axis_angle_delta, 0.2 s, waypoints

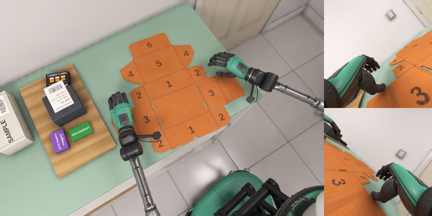R 649 -206 35, 66 24 -71, 66 27 70, 49, tips 14 15 124, 21 79 126, 4 79 125, -12 80 121, -28 82 109. L 760 193 36, 66 -24 -72, -65 30 -70, 50, tips 14 -14 124, 21 -79 125, 4 -79 125, -12 -80 121, -28 -82 109. Base. Camera 392 317 962, 26 -24 -94, -63 -78 2

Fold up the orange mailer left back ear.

right position: -0.5 0.4 -0.3; rotation: -0.26 0.40 0.88 8.0; gripper: 5.6; thumb: 0.1 -0.7 0.1; index: 0.0 0.0 0.0; middle: 0.0 0.0 0.0; ring: 0.0 0.0 0.0; little: 0.0 0.1 0.0
left position: -2.6 0.3 -0.5; rotation: 0.30 0.43 -0.85 7.6; gripper: 5.9; thumb: 0.0 0.9 0.0; middle: 0.0 0.0 0.0; ring: 0.0 0.0 0.0; little: 0.0 -0.1 0.0
base: 0.0 0.0 0.0
